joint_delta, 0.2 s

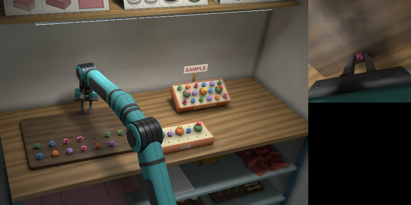R joints -19 33 62 0 84 23, 932 294 32, 0 0 -100, 8 100 0, 27. Base. Camera -756 440 1190, 81 -24 -54, -22 -97 10

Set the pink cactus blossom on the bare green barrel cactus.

R500499502499498501497 B500500500
